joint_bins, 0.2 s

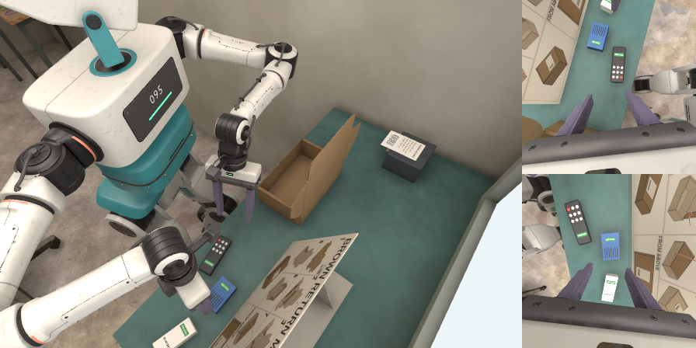R joints 88 75 -89 127 -91 91 -6, 344 -317 113, -3 -2 -100, 85 -53 -1, 72. L joints 80 11 -85 109 79 -78 10, 340 -95 108, 0 -30 -95, -100 -6 2, 72. Torso joints 335. Base. Camera 590 -420 826, -25 53 -81, 94 34 -7

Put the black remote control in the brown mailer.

127 143 127 125 122 138 115 143 130 104 124 112 132 135 105 143 128 128 128 128
